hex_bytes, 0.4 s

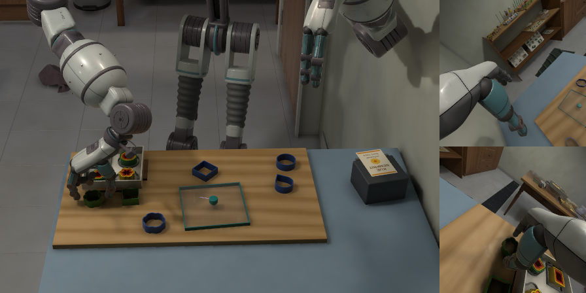R -331 1252 1528, -1 100 0, -100 -1 -9, 41, tips 21 16 153, 21 100 155, 9 54 93. L 219 798 1440, 0 100 0, 27 0 96, 119, tips 21 13 152, 30 -130 154, 6 -130 154. Base. Camera 2077, 1 58 81, 100 -1 0

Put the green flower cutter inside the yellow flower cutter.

800800800800800800C0C80185B80180878C7F9800800800800800800800800800000800800800800800800800800800800800800
